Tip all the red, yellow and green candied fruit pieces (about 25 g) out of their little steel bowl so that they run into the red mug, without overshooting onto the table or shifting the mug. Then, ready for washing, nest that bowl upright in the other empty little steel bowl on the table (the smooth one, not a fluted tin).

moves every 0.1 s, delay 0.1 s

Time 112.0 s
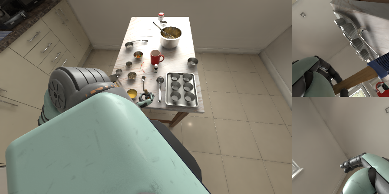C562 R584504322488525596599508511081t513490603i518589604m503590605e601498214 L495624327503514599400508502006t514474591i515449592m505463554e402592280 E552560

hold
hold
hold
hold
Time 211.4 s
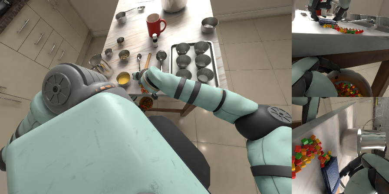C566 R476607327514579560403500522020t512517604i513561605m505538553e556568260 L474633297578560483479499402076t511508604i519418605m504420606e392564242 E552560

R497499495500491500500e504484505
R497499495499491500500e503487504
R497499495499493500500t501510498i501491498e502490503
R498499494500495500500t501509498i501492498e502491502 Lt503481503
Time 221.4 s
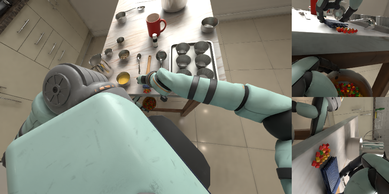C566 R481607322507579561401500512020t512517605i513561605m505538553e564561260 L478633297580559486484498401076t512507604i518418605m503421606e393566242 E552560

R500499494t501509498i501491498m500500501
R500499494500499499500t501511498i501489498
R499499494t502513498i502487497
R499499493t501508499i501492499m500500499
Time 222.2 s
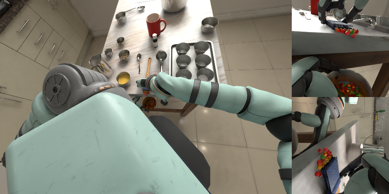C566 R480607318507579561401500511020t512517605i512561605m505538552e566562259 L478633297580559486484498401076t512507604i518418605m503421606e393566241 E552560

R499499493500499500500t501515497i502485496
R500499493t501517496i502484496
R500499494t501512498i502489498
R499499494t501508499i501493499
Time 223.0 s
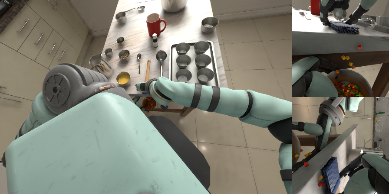C566 R480607313506579561401500510020t512517605i512561605m505538553e567563258 L478633297580559486484498401076t512507604i518418605m503421606e393566242 E552560

Rt501508499
Rt501510498i501490498
Rt501511498i501488498
Rt501513497i502487497
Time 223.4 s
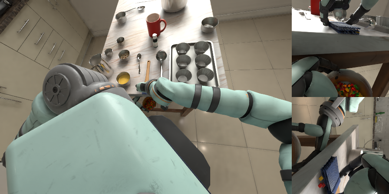C566 R480607313506579561401500510020t512517604i513561605m505538553e567563258 L478633297580559486484498401076t512507604i518418605m503421606e393566242 E552560

Rt500509499i501491499m500500499
Rt500508499i501492499
Rt500510499i501490498
Rt501508499i501492499
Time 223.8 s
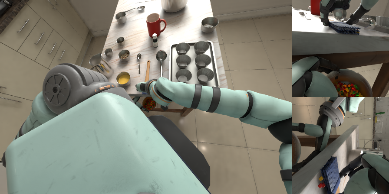C566 R480607313506579561401500510020t512517605i513561605m505538553e567563258 L478633297580559486484498401076t512507604i518418605m503421606e393566242 E552560

Ri501492498m500500501
L502498499
L505498499
L507499498
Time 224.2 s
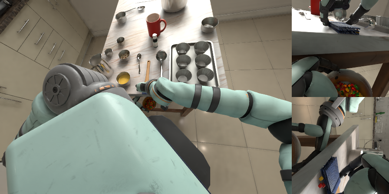C566 R480607313506579561401500510020t512517605i512561605m505538553e567563258 L479633297580559486484498401076t512507604i518418605m503421606e393567242 E552560

L508499498
L507498498
L504498498
hold
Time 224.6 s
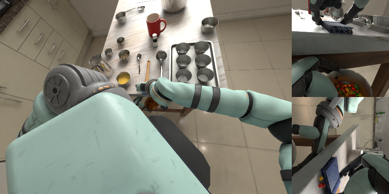C566 R480607313507579561401500510020t512517605i512561605m505538553e567563258 L482633297580559486484498401076t512507604i518418605m503421606e392568246 E552560

hold
R500499503 L500499499
R500498507
R501498512
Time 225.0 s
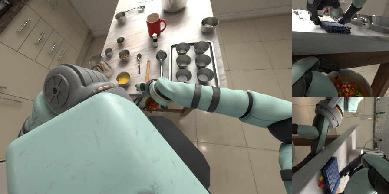C566 R480607314507579561401500510020t512517605i513561605m505538553e567563258 L482633297579559486484498401076t512507604i518418605m503421606e391569247 E552560

R502498516e495494504
R504499515500497500500e498490503 L500498499
R507499512501494500500e502490502
R509499505501494501500
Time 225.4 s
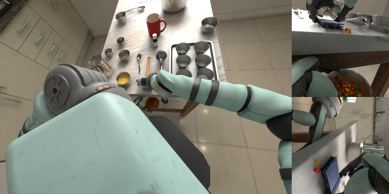C566 R481607321505579561400501507020t512517605i513561605m505538553e566559259 L483633297580559486484498401076t512507604i518418605m503421606e391569247 E552560

R508499498500496501500
R505499496500498500500t501510498i502490498
R501498495t501508499i501492499
R499498495
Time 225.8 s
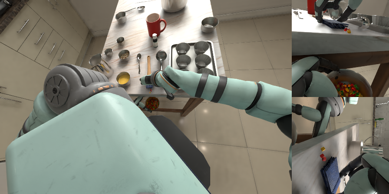C566 R484607321501579562400500502020t511517605i513561605m505538553e568558258 L482633296579559486484498401076t512507604i518418605m503421606e391569247 E552560

R499499494
R500499493
R500499493
R499499493
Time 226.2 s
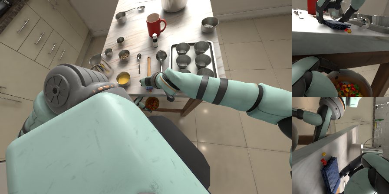C567 R484607319501579562400500502020t511517605i512561605m505538553e569559258 L482633296579559486484498401076t512507604i518418605m503421606e391569247 E552560

R499499492
R499499492
R499499493
R500498493t501510498i501490498
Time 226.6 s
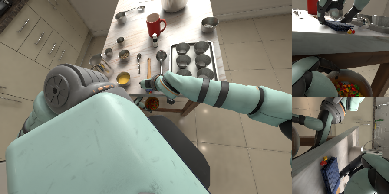C566 R483607316501579562400500502020t511517605i512561605m505538553e570560257 L482633296579559486484498401076t512507604i518418605m503421606e391569247 E552560

R500498493t501509498i501492498
R499499493
R499499494t501508499
R499498495
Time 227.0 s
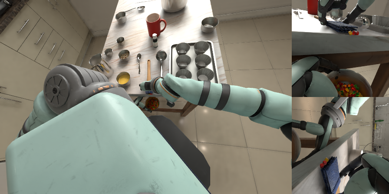C566 R483607314501579562400500502020t511517604i512561605m505538553e571561256 L482633296579559486484498401076t512507604i518418605m503421606e391569247 E552560

R500498495
R500499497
hold
hold
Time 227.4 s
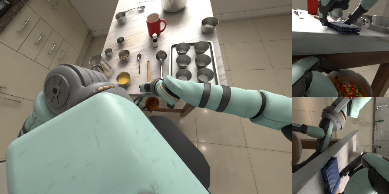C566 R483607312501579562400500502020t512516605i512561605m505538553e571561256 L482633297579559486484498401076t512507604i518418605m503421606e391569247 E552560

hold
hold
hold
R499498502500501500500
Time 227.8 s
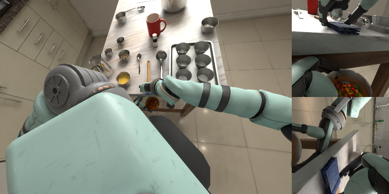C566 R483607312501579562400500502020t511516605i512561605m505538553e571561256 L482633297579559486484498401076t512507604i518418605m503421606e391569247 E552560

R498498506500502500500e495497503
R497499511500503500500e492497505
R497498515500504500500
R497498516500504500500t501510498i501491499
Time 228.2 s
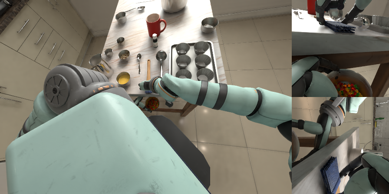C566 R482607316503579561400500505020t511516605i512560605m505538553e569560258 L483633297579559486484498401076t512507604i518418605m503421606e391569247 E552560

R497499516501504500500t501512498i501490498
R498499512501504500500t501513498i502488498
R499498507500503500500t501511498i502489498m500500499
R500498504t501509498i502491498
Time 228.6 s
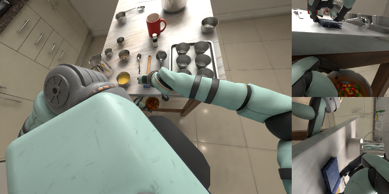C566 R481607323507579561401500511020t511517605i513561605m505538553e564561260 L483633296579559486484498401076t512507604i518418605m503421606e391569247 E552560

R500499501t501508499i501492499
hold
Rm500500501
Rt501511498i501491498 E500498
